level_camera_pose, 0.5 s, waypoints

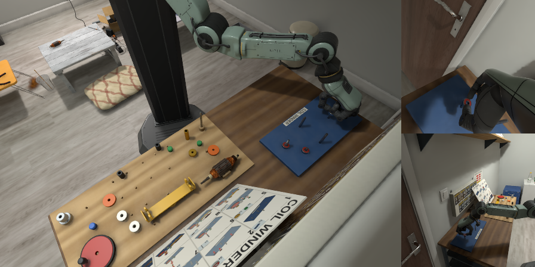R 433 629 473, 0 100 0, 80 0 -60, 8, tips 23 36 129, 24 73 131, 8 53 81, -13 50 72. Base. Camera 673, -4 84 54, 100 5 0
R608657368500600500580500440008t500500500i500500500m500500500r500500500 B500500500

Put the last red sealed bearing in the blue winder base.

R608660368500600500581500441004t500502499i500498499m500500501r500500501
